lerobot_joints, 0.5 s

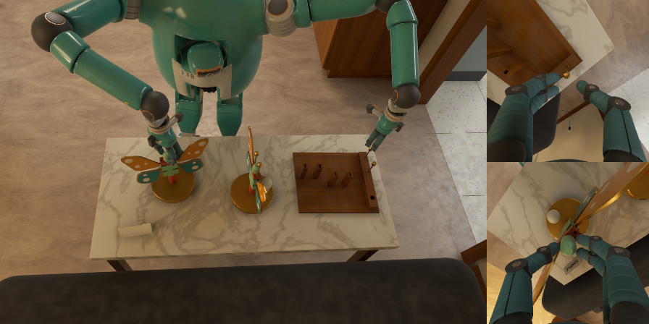R joints 113 47 -99 101 108 -69 12, 442 -72 198, 0 1 -100, 52 85 1, 25, tips 0 -21 145, 12 21 147, -12 20 146. L joints 79 116 -98 98 108 -63 -45, 289 605 147, 0 0 -100, -78 63 0, 26, tips 0 22 145, 12 -21 146, -12 -21 147. Torso joints 481. Base. Camera 1024 142 1193, -50 2 -86, -7 100 6
{"right_j1.pos": 113.5, "right_j2.pos": 47.3, "right_j3.pos": -99.4, "right_j4.pos": 100.7, "right_j5.pos": 108.2, "right_j6.pos": -69.3, "right_j7.pos": 12.0, "right_grip.pos": 20, "right_thumb_x.pos": 0.0, "right_thumb_y.pos": -21.4, "right_thumb_z.pos": 145.0, "right_index_x.pos": 11.5, "right_index_y.pos": 20.7, "right_index_z.pos": 146.7, "right_middle_x.pos": -11.5, "right_middle_y.pos": 20.5, "right_middle_z.pos": 146.4, "left_j1.pos": 78.7, "left_j2.pos": 116.0, "left_j3.pos": -97.8, "left_j4.pos": 98.4, "left_j5.pos": 108.3, "left_j6.pos": -63.3, "left_j7.pos": -45.3, "left_grip.pos": 20, "left_thumb_x.pos": 0.0, "left_thumb_y.pos": 21.7, "left_thumb_z.pos": 145.1, "left_index_x.pos": 11.5, "left_index_y.pos": -20.7, "left_index_z.pos": 146.2, "left_middle_x.pos": -11.5, "left_middle_y.pos": -21.1, "left_middle_z.pos": 146.6, "t1.pos": 480.7, "forward.pos": 0.0, "left.pos": 0.0, "turn_left.pos": 0.0}

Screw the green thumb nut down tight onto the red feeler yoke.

{"right_j1.pos": 108.7, "right_j2.pos": 47.4, "right_j3.pos": -93.1, "right_j4.pos": 100.0, "right_j5.pos": 104.6, "right_j6.pos": -74.0, "right_j7.pos": -50.3, "right_grip.pos": 20, "right_thumb_x.pos": 0.0, "right_thumb_y.pos": -21.5, "right_thumb_z.pos": 145.0, "right_index_x.pos": 11.5, "right_index_y.pos": 20.0, "right_index_z.pos": 146.6, "right_middle_x.pos": -11.5, "right_middle_y.pos": 20.1, "right_middle_z.pos": 146.4, "left_j1.pos": 78.7, "left_j2.pos": 115.9, "left_j3.pos": -97.8, "left_j4.pos": 98.3, "left_j5.pos": 108.3, "left_j6.pos": -63.3, "left_j7.pos": -45.3, "left_grip.pos": 20, "left_thumb_x.pos": 0.0, "left_thumb_y.pos": 21.7, "left_thumb_z.pos": 145.1, "left_index_x.pos": 11.5, "left_index_y.pos": -20.1, "left_index_z.pos": 146.3, "left_middle_x.pos": -11.5, "left_middle_y.pos": -21.3, "left_middle_z.pos": 146.6, "t1.pos": 480.7, "forward.pos": -0.2, "left.pos": 0.1, "turn_left.pos": 0.0}
